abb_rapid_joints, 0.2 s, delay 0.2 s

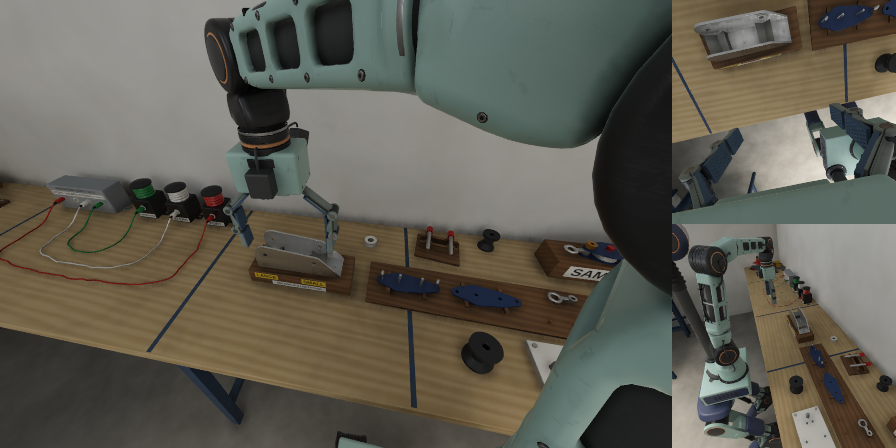R joints -19 5 32 94 -4 84 48, 302 296 303, -2 -5 -100, 6 -100 5, 138. Torso joints 269. Base. Camera 4 152 616, 76 15 -64, 20 -98 0
MoveAbsJ [-19.1,5.5,31.6,93.7,-3.9,84.3,47.9], vmax, fine, tool0;
g_MoveTo 138.0;
Set_torso [269.3];
Set_base [0.0,0.0,0.0];

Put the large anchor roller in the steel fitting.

MoveAbsJ [-17.7,7.3,30.8,98.2,-9.6,87.6,35.3], vmax, fine, tool0;
g_MoveTo 91.2;
Set_base [-0.2,-0.2,0.0];
